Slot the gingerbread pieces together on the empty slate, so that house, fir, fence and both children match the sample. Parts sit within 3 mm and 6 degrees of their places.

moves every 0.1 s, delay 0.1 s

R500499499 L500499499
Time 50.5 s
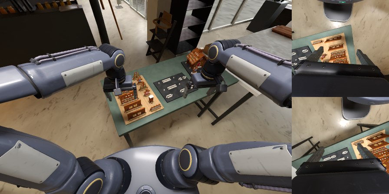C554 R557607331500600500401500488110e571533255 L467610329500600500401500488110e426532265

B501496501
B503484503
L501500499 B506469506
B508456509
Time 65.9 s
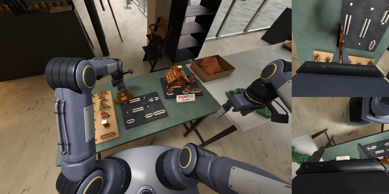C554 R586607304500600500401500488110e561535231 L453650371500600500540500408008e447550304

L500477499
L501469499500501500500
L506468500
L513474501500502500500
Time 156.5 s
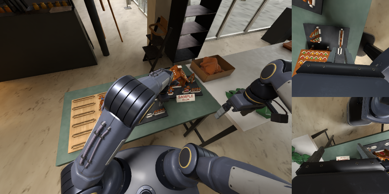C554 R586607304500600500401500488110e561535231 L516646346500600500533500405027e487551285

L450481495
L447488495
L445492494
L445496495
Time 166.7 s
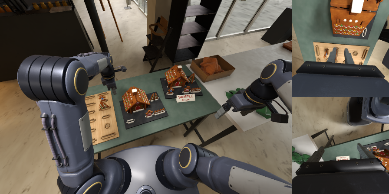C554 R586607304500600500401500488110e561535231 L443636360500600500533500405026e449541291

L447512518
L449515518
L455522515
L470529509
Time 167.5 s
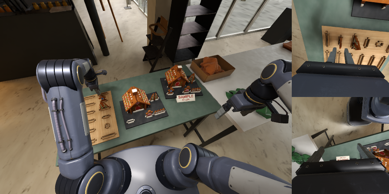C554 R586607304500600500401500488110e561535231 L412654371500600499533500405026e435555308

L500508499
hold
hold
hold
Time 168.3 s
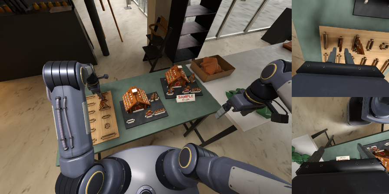C554 R586607304500600500401500488110e561535231 L412661371500600500533500405026e435558311

L501516499
L501509499500500500474
L500504499
hold
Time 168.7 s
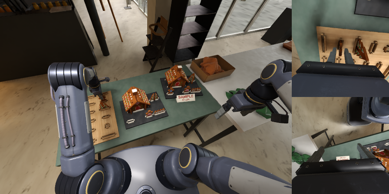C554 R586607304500600500401500488110e561535231 L412667371500600500533500406026e435561313

hold
hold
hold
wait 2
L500494499
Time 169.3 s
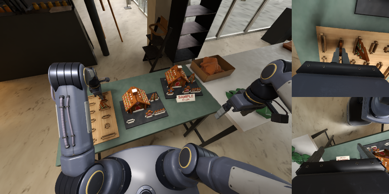C554 R586607304500600500401500488110e561535231 L412667371500600500533500406008e435561314

L500486499
L500473499
L500461499
L502454498
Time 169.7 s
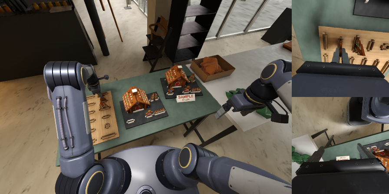C554 R586607304500600500401500488110e561535231 L412660371500600500533500405008e435558311

L505451495
L518458486
L530468476
L539480469
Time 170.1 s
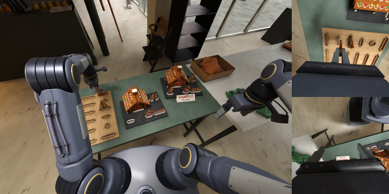C554 R586607304500600500401500488110e561535231 L417641368500600500533500406008e438549302

L543487467
L543493466
L543496465
L544498465
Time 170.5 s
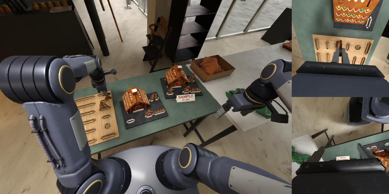C554 R586607304500600500401500488110e561535231 L435637354500600500533500406008e444539289

L544499465
L545502465
L543506466
L543512466
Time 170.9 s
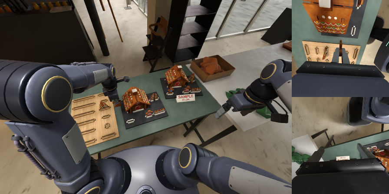C554 R586607304500600500401500488110e561535231 L454637340499600500533500406008e449534277

L540519469
L528530478
L515539487
L505540495
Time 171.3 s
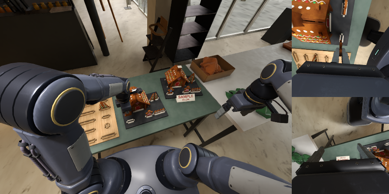C554 R586607304500600500401500488110e561535231 L468648329499600500533500405008e456533274

L501535498
L499524499
L499514499
L499506499
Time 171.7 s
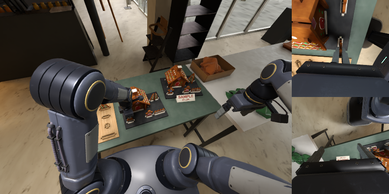C554 R586607304500600500401500488110e561535231 L469661328500600499533500406008e462538283

L499502499
hold
hold
L500503500
L500506500
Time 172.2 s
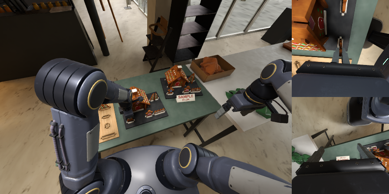C554 R586607304500600500401500488110e561535231 L469662329500600500533500405008e462539284

L499510500
L499512499
L499511499
L499507499
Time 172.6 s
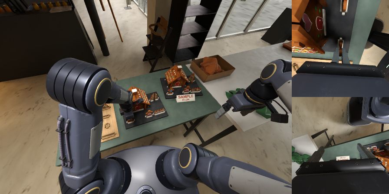C554 R586607304500600500401500488110e561535231 L469666329500600500533500405008e464541287

L499504499
hold
hold
L500502500500500500514
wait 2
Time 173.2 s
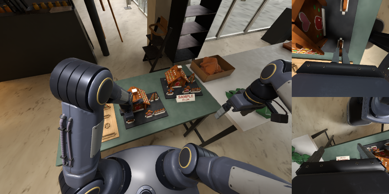C554 R586607304500600500401500488110e561535231 L469667329500600500533500406008e464542289

hold
hold
L499501499
L499498499
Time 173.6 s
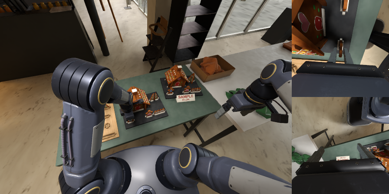C554 R586607304500600500401500488110e561535231 L469668329500600500533500406022e464542289

L499493499
L499486499501500500504
L500476499
L499469499
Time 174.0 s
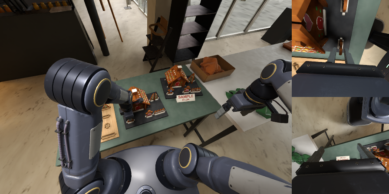C554 R586607304500600500401500488110e561535231 L469664329500600500533501405026e464541287

L492468503
L482473508
L469479515
L457483521
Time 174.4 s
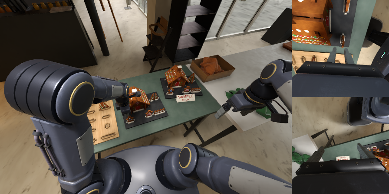C554 R586607304500600500401500488110e561535231 L464652331500600501533501405026e458536279

L452487524
L451489524
L449490524
L450491523
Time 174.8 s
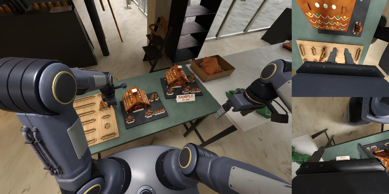C554 R586607304500600500401500488110e561535231 L444646341500600500533500406026e449536282

L451493524500500500500
L452496524
L459502520
L468507515
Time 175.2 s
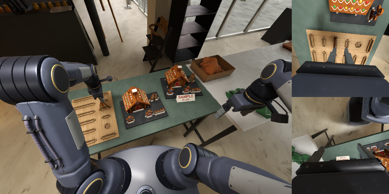C554 R586607304500600500401500488110e561535231 L424644351500600500533500406026e440539289

L482515508
L494520502
L500517499
L500510499
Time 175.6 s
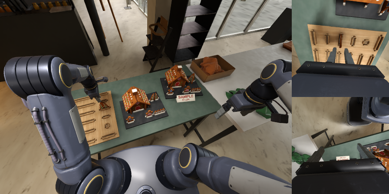C554 R586607304500600500401500488110e561535231 L418651354500600500533500406026e437543295

L500504499
hold
hold
hold
L500503499
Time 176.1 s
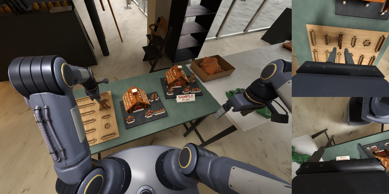C554 R586607304500600500401500488110e561535231 L418653354500600500533500406026e437544297

L500507499
L500512499
L500514499
L499512498
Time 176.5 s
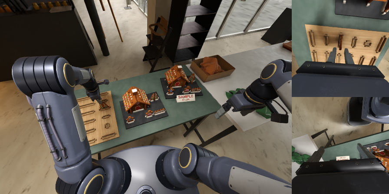C554 R586607304500600500401500488110e561535231 L418656354500600500533500405026e437546298

L499507499500500500474
L500502499
hold
L500500499
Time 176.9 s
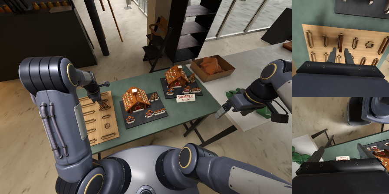C554 R586607304500600500401500488110e561535231 L418660354500600500533500405026e437547300

hold
hold
hold
hold
L500494499
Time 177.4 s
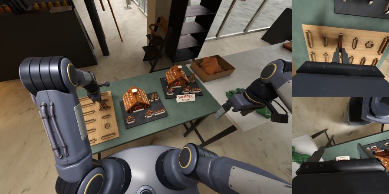C554 R586607304500600500401500488110e561535231 L418660354500600500533500405007e437547301

L500486499500501500500
L500473499500504500500
L499462499500507500500
L499452499500512500500
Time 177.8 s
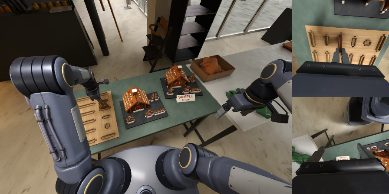C554 R586607304500600500401500488110e561535231 L418652354500600500529500404007e437545297

L501446499500516500500
L504445500500519500500
L509449501500519500500
L517457503500519500500
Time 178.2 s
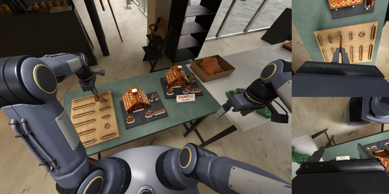C554 R586607304500600500401500488110e561535231 L419630355500600500506500400007e435538287

L526466505499519500500
L534472507499520500500
L539478508500519500500
L544481509500520500500
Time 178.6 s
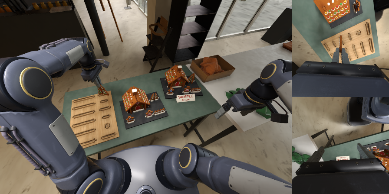C554 R586607304500600500401500488110e561535231 L430616357500600500477500403007e436536282

L546484509500519500500
L550487510500520499500
L551490510500519499500
L554491511500519500500
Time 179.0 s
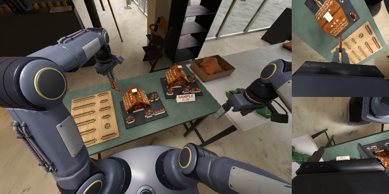C554 R586607304500600500401500488110e561535231 L450610362500600500451500413007e441537285

L555492512501519500500
L555494511501519499500
L554496511500519499500
L554498511500518500500
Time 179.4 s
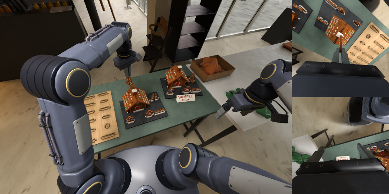C554 R586607304500600500401500488110e561535231 L473607367500600500429500430007e451541291

L555500511500519500500
L555503511501519500500
L553507511501518499500
L549516510500517499500
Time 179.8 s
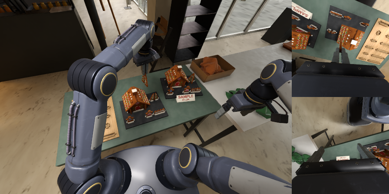C554 R586607304500600500401500488110e561535231 L496608372499600500413499451007e463549300

L542527509500515500500
L526540505500509500500
L510546501
L501544499501501499500
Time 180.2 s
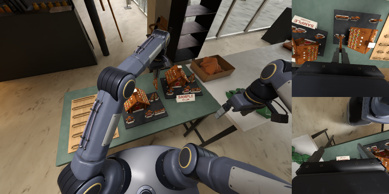C554 R586607304500600500401500488110e561535231 L511621375499600499405499467007e473561307

L499537499
L499524499
L499513499
L499505499
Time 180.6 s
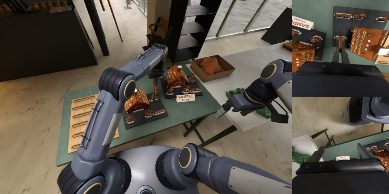C554 R586607304500600500401500488110e561535231 L512635376500600500405500468007e474563308

L499502499
hold
hold
hold
L499504499
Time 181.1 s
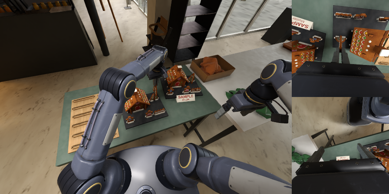C554 R586607304500600500401500488110e561535231 L512636376500600500405500468007e474563308

L498509499
L498514499
L499516499
L499520499
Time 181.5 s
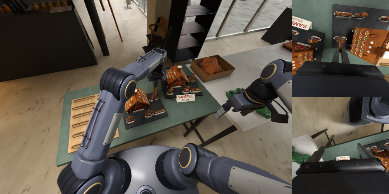C554 R586607304500600500401500488110e561535231 L511641376500600500405500468007e474564309

L499522499
L499523499
L499522499
L499522499
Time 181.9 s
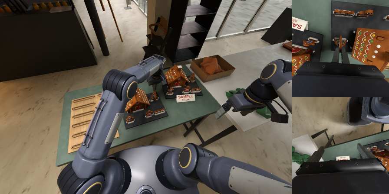C554 R586607304500600500401500488110e561535231 L511650376500600500405500468007e475567311

L499522499
L499517499
L500511499
L500505499
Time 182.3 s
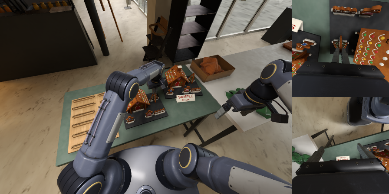C554 R586607304500600500401500488110e561535231 L511659376500600500405500468007e476570312

hold
hold
L499500499500499500515
hold
hold
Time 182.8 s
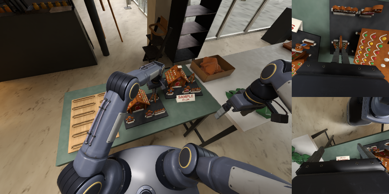C554 R586607304500600500401500488110e561535231 L511660376500600500405500467007e476571313

hold
L499500499
hold
L499496499
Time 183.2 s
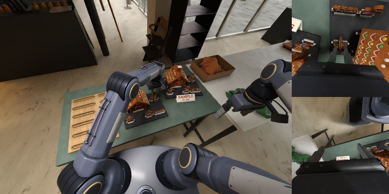C554 R586607304500600500401500488110e561535231 L511660376500600500406500467022e476571313

L499491499
L500482499500500500540
L500471499500500500540
L499461499500500500540
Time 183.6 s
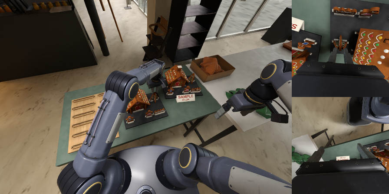C554 R586607304500600500401500488110e561535231 L511655376500600500406500467022e476569312

L499454498500500500540
L499454499500500500540
L499458499500500500540
L499469499500500500540
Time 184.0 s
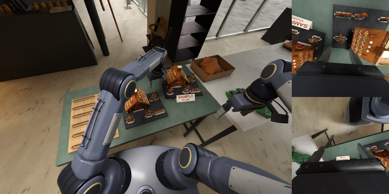C554 R586607304500600500401500488110e561535231 L511637376500600500406500467067e474564309

L500475499500500500536
L499482499
L499489499
L499494499
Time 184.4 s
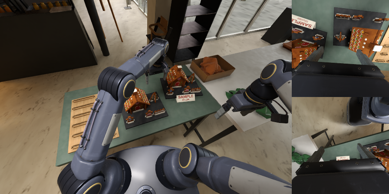C554 R586607304500600500401500488110e561535231 L511627376500600500406500467110e473562308

hold
hold
L499499498
hold
hold
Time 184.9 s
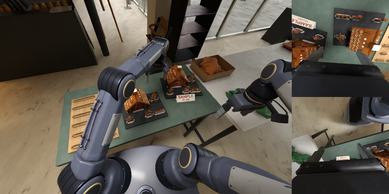C554 R586607304500600500401500488110e561535231 L511626376500600500406500467110e473562308

hold
hold
hold
hold
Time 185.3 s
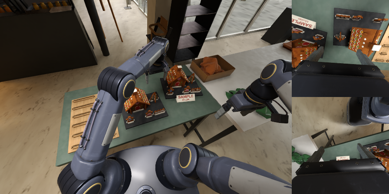C554 R586607304500600500401500488110e561535231 L511626376500600500406500467110e473562307

hold
hold
hold
hold
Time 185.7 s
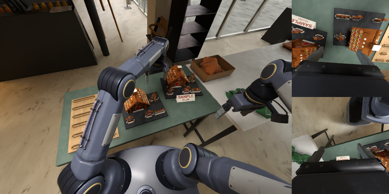C554 R586607304500600500401500488110e561535231 L511626376500600500406500467110e473562307

done
